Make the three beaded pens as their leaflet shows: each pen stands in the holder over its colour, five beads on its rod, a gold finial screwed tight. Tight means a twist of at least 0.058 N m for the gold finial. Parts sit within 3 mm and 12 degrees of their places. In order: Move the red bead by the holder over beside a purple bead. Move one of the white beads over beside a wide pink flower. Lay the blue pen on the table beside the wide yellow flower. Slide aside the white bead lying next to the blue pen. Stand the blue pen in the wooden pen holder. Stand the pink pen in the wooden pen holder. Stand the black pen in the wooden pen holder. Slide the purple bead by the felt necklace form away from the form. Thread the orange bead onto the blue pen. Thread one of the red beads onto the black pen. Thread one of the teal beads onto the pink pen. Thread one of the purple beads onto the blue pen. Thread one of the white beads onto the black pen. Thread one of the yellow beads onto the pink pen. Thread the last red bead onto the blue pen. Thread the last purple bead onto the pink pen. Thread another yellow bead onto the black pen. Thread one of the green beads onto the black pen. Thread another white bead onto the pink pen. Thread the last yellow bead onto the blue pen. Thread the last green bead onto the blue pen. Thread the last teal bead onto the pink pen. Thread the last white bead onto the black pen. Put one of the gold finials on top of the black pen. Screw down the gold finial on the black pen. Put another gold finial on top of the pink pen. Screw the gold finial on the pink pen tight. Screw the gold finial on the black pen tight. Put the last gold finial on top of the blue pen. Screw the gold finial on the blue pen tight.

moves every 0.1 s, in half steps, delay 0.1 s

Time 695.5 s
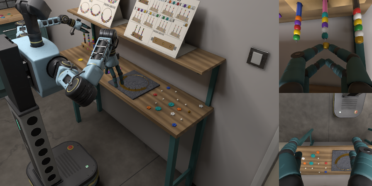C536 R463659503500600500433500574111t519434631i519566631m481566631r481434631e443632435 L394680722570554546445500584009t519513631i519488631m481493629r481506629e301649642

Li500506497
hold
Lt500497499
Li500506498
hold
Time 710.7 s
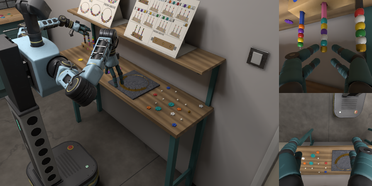C536 R463659503500600500433500574111t519434631i519566631m481566631r481434631e443632434 L393685722581549533462500593026t518521631i519479631m481479631r481520631e303652643

L507494489500438496500
L507496491500434496500
L504494496502428496500
L502490500504420496500
L503490506504406498500
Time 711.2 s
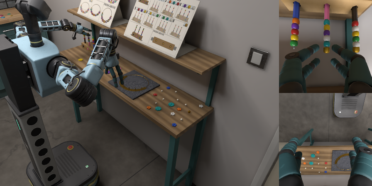C536 R463659503500600500433500574111t519434631i519566631m481566631r481434631e443632435 L393685721557549565425500566026t518521631i519479631m481479631r481520631e299650641

L503490506504410498500t500496500i500505500m500505500r500495500
L502492502504436498500
Lt500496500i500505500r500495500
Lt500496500i500505500m500505500r500495500
Lt500496500i500505500m500505500r500495500
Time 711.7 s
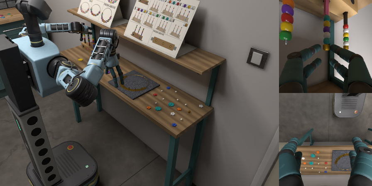C536 R464660503500600500433500574111t519434631i519566631m481566631r481434631e443632434 L394683722519547586402500522017t518517631i519484631m481484631r481516631e312653646

Lt500496500i500505500m500505500r500495500
Lt500496500i500502500m500504500
Lt500499499i500504498m500503499r500497499
Lt500496498i500510496m500507497r500493497
Lt500493497i500515494m500511495r500489495
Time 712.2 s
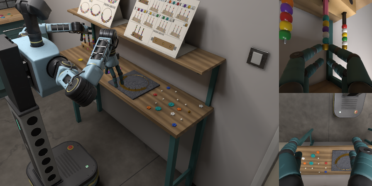C536 R463659503500600500433500574111t519434631i519566631m481566631r481434631e443632434 L393683722518547586402500520011t518514631i519487631m481490631r481510631e312653646

L498500500500516500500i500513494
L496500498500550500500t500491497i500513495
L492502497500576500500
L490500495500586500500
L490500497498584500500
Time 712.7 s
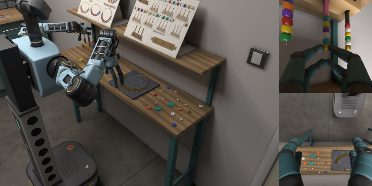C536 R464659503499600500433499574111t519434631i519566631m481566631r481434631e443632434 L394684722535547581408500540009t518513630i519488631m481494629r481506629e305652644

L494500501500578498500
L493494505502570496500i500512495m500508497r500492497
L493490505502564496500t500498500i500505498m500505498r500494498
L495490508502562496500t500497499i500506497m500507497r500493497
L499490506502574496500t500496499i500507497m500508497r500492497
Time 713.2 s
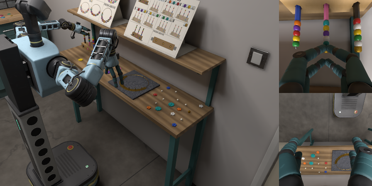C536 R463659503500600500433500574111t519434631i519566631m481566631r481434631e443632435 L393685721571549551442500581000t518508629i519495629m481494629r481506629e298650641

L505490507503588494500r500492496
L506490501503574492500t500499500i500504498m500504498r500496498
L506490497503548492500t500507501i500494500m500495500r500505500
Lt500513502i500486502m500487502r500513502
Lt500513502i500485502m500486502r500514502
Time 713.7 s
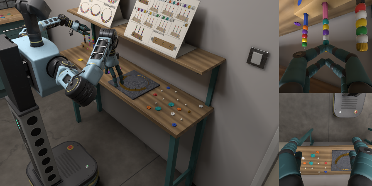C536 R463659503500600500433500574111t519434631i519566631m481566631r481434631e443632435 L393684722587548512486500599000t519508629i519494629m481493629r481507629e312654646

Lt500509501i500486502
Lt500503500i500494500
Li500498500m500498500
hold
hold
L502500500498464502500
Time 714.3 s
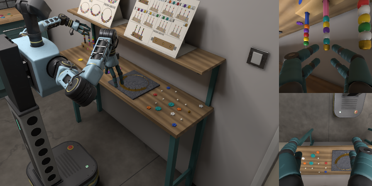C536 R463659503500600500433500574111t519434631i519566631m481566631r481434631e443632434 L394683721588547509489500599027t519521631i519479631m481479631r481520631e313654646

L502502500498432502500
L503498494500418500500
L501492490502426496500
L505492488503436494500
L507494491502440496500
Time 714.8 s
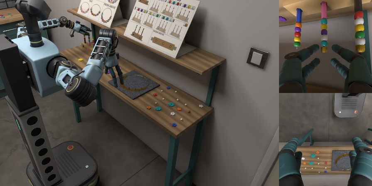C536 R463659503500600500433500574111t519434631i519566631m481566631r481434631e443632435 L393684722575549545448500586026t519521631i519479631m481479631r481520631e300650642

L507496493500436496500
L505492494502428496500
L504490498504418496500
L504488504504406496500e575510532
L503490506504412498500t500495500i500504500m500505500r500495500e589508533
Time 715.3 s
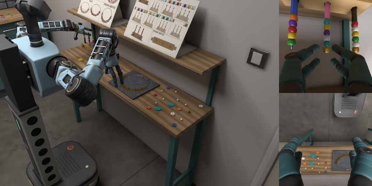C536 R463659503500600500433500574111t519434631i519566631m481566631r481434631e443632435 L394685721550549571418500557026t519521631i519479631m481479631r481520631e302651642

L502490504504438498500
Li500504500m500505500r500495500
L496496500502486500500t500495500i500504500m500505500r500494500
Li500504500m500505500r500495500
Lt500495500i500504500m500505500r500495500
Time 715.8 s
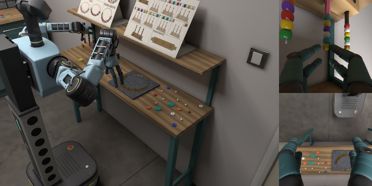C536 R463659503500600500433500574111t519434631i519566631m481566631r481434631e443632434 L394683723519547586402501521016t519515631i519483631m481485631r481515631e313652647

Lt500496500i500504500m500504500
Lt500499499i500501499m500502499r500498499
Lt500497498i500506497m500505497r500494497
Lt500493497i500511495m500510495r500490495
L496500498500516500500t500492497i500512495m500510495r500489495
